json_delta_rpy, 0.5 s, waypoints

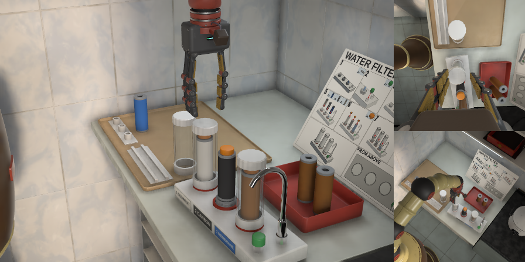R 615 81 1037, 0 -1 -100, 99 16 0, 56. Base. Camera 329 -956 1471, 22 88 -42, 97 -25 -1

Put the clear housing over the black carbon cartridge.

{"arm": {"position": {"x": -19.4, "y": 108.5, "z": -16.5}, "rotation": {"roll": 0.4, "pitch": 0.1, "yaw": 0.1}}}
